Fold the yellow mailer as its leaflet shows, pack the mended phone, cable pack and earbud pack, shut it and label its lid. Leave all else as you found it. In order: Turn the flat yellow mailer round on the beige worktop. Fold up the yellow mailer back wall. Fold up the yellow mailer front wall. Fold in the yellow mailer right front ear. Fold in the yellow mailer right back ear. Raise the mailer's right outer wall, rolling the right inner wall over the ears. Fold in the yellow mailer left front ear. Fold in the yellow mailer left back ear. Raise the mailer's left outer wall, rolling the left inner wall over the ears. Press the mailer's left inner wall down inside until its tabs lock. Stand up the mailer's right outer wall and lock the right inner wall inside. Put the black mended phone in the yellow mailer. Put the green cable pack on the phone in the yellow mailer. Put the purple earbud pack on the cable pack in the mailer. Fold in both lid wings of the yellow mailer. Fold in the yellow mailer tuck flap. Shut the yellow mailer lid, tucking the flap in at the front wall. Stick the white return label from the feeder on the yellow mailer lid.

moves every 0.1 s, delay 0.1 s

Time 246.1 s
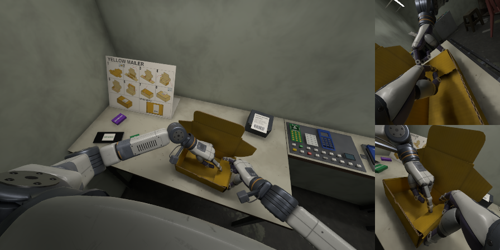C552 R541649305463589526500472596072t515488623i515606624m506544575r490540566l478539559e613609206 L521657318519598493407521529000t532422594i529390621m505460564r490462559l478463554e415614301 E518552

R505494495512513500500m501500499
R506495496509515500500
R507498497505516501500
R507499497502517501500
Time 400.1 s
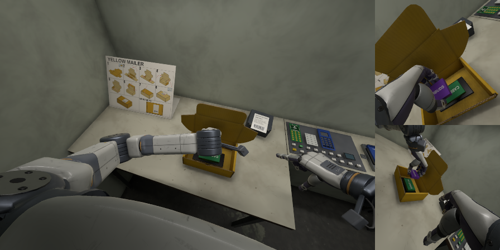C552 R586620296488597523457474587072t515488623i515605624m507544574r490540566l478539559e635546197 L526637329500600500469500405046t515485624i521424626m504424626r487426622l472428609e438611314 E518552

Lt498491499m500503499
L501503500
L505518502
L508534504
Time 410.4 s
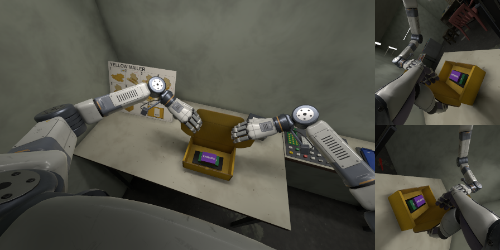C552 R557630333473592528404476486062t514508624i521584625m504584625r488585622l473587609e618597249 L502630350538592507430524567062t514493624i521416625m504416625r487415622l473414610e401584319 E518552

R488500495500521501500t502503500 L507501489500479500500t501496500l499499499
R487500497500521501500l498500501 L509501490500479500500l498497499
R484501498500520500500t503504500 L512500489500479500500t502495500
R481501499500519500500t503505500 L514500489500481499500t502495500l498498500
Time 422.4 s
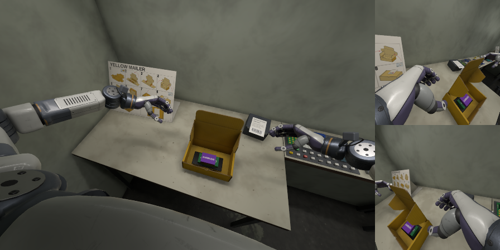C552 R582619326423564509506493600069t515505625i521589625m504589625r487589622l472590608e634576218 L474622358564565458439509421056t515489624i521418625m504418625r488418622l472416609e377569301 E518552

R477488499513504485500t500483498l500512495 L497510481523515506500
R481490500511504487500m500509500l500507497 L498509484520514505500
R485493500509503490500l500504498e504485502 L499508487516511504500
R487493500508502491500e502492502 L500507489514509503500
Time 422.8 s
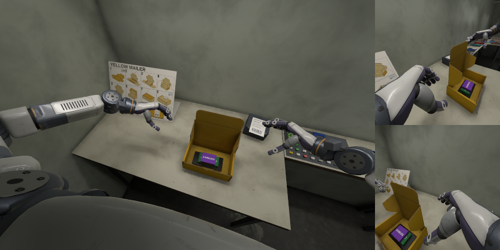C552 R575615326437574524509476597096t515488623i521606624m504606625r487606622l472603603e636570217 L472626352551580468425524439056t515489624i521418625m504418625r488418622l472416609e376568299 E518552

R486493500509501490500 L499507487515510503500
R484493500510502489500 L498507485516511504500
R483493500510503488500 L498509484518512505500
R483491502512504487500 L498510483520513505500
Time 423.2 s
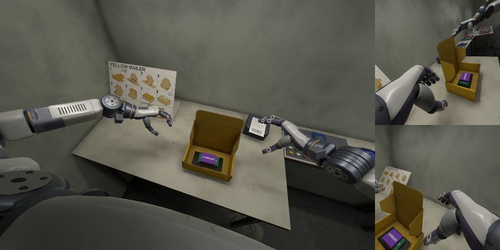C552 R569612327450579536506462592096t515488623i521606624m504607625r487606622l472604602e635575217 L471629347543588481415532457056t515489624i521418625m504418625r488418622l472416609e374567297 E518552

R482490503513504486500 L498511481522515505500
R481490503514504485500 L497512480523515506500
R481490503514504484500 L497512480523515506500
R481489503514504484500e485530510 L497512479523516505500
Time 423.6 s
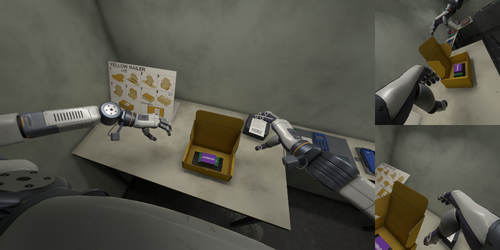C552 R562608329469579553501445583096t515488623i521606624m504607625r487606622l472604602e629588218 L470634340534594503407534487056t515489624i521418625m504418625r488418622l472416609e372565293 E518552

R481490504513504485500e484529512 L498513479524516505500
R480492506513504487500e481530513 L500515478524514505500
R480496508512503489500 L504516477523512505500
R483498507509502493500 L505513480519508503500
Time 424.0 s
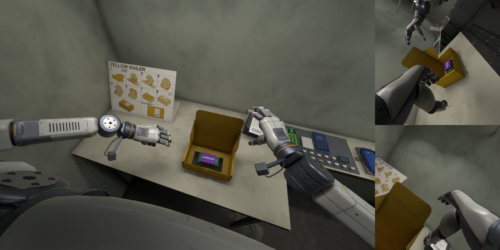C552 R556604331485573566495432573096t515488623i521606624m504607625r487606622l472604602e624597222 L470640333531592525405528514056t515489624i521418625m504418625r488418622l472416609e370563291 E518552

R488500506506501497500 L506510485514504502500
R490502506505501499500 L506509488510503501500
R491502506504500499500 L507508490509503501500
R490502506504500499500 L506509489510502501500e502501506
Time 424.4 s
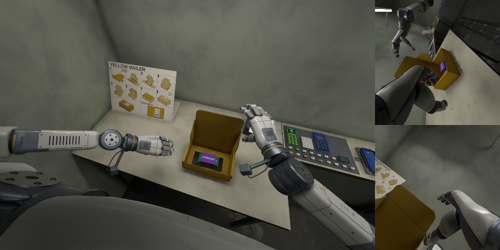C552 R550604334490567573492426567096t515488623i521606624m504607625r487606622l472604602e616607226 L472644327530586542406520527056t515489624i521418625m504418625r488418622l472416609e370565290 E518552

R492502505503500499500e491510505 L507506489509503499500e502502504
R493502504502500500500e494510504 L508504489506503499500e500510497
R495502503502500500500e495508504 L506504492504501500500e498517489
R495500503 L503504495505500501500e498516486
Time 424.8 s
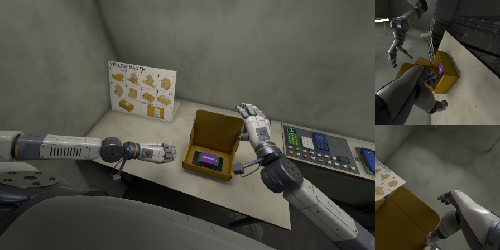C552 R547604336490564576492424564096t515488623i521606624m504607625r487606622l472604602e613611227 L475646323533581549407519532056t515489624i521418625m504418625r488418622l472416609e370568289 E518552

R495502503502500500500 L503505496506500501500e498515487
R495501503 L503504495505500500500e499514488
R496502503 L503504495504500500500e499514487
R496502503501500500500 L504504495505500500500e500514488
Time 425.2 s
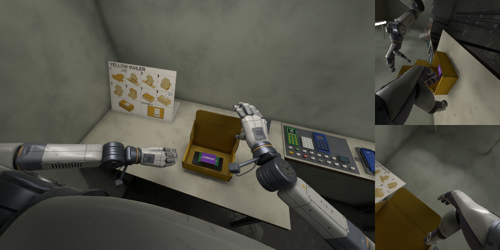C552 R545605337490563577492422562096t515488623i521606624m504607625r487606622l472604602e611613228 L476648321532577554407516533056t515489624i521418625m504418625r488418622l472416609e370574284 E518552

R496502504502500501500 L504504495505501500500e501514488
R495502503502500501500 L504504495505501500500e501513489
R495501503502500500500 L503505495505501500500
R495501503 L504505494505500500500
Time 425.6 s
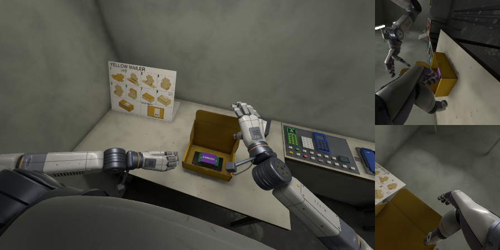C552 R544606339490561579492421560096t515488623i521606624m504607625r487606622l472604602e608615229 L478649320533573559407514535056t515489624i521418625m504418625r488418622l472416609e370579279 E518552

R493502505502500500500 L505507492506501500500
R485505511505500501500 L513514482515502500500
R477508516508500501500 L520522473523503500500
R475510516508500501500 L522525470523503500500
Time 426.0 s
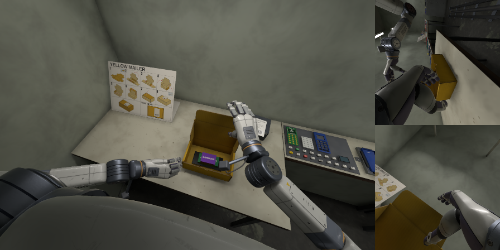C552 R538607343490556582493417555096t515488623i521606624m504607625r487606622l472604602e599621230 L483654313535561572408507539056t515489624i521418625m504418625r488418622l472416609e373593263 E518552

R480510512507500501500e468518501 L523522474519503500500
R489512507e479511497 L523520483511502500500
R497513503e489506494 L522516491
R500514499e492505491 L516510496
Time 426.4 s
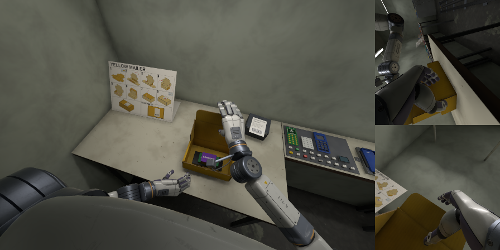C552 R532612347489550586493414550096t515488623i521606624m504607625r487606622l472604602e590626230 L492662306537547580409500542056t515489624i521418625m504418625r488418622l472416609e383607248 E518552

R499514496e493505489 L508506497
R497513492e493505487 L502502498500500500500
R496511490e493504486
R496510488e494503485
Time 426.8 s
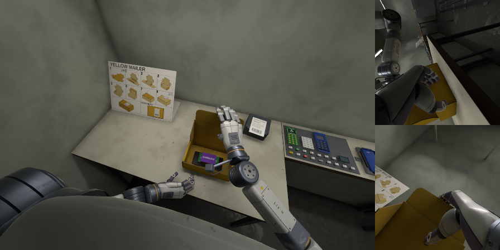C552 R532617344489550586493414550096t515488623i521607624m504607625r487606622l472604602e587628225 L494663305537547580409500542056t515489624i521418625m504418625r488418622l472416609e385608247 E518552

R496509487e495503485
R496510486500500500500i500496502e495503484
R496511486i500493503l499500500e495502484
R496513487i500490504e495502484 L500500501
